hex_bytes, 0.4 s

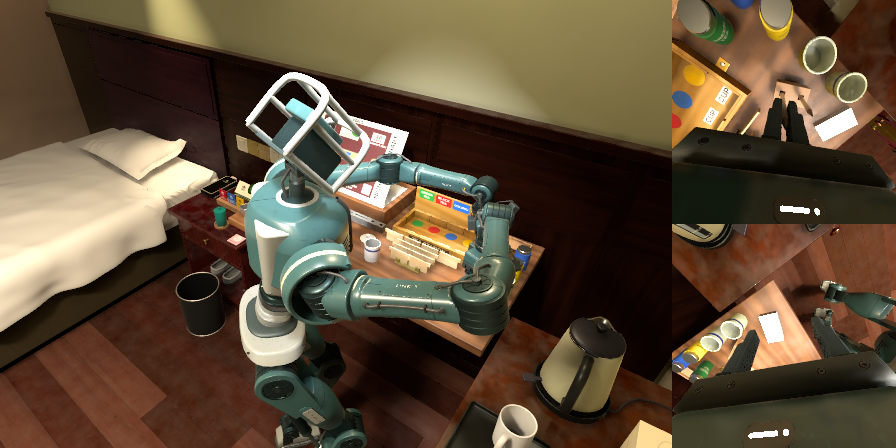R 362 744 794, 0 100 0, -84 0 -54, 74. L 456 817 1041, 16 99 -3, -21 0 -98, 8. Base. Camera 1239, 0 57 82, 100 0 0

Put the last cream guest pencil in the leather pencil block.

80080080080080080053B7E17FD8B3800800800FEF800800800
